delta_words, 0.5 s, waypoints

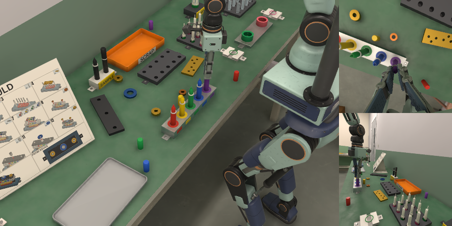R 142 936 1155, 0 100 0, -3 0 100, 13. Base. Camera 1051, 1 70 71, 100 -1 0

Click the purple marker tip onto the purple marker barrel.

R down 5 tipaway 0 close 6 B500500500
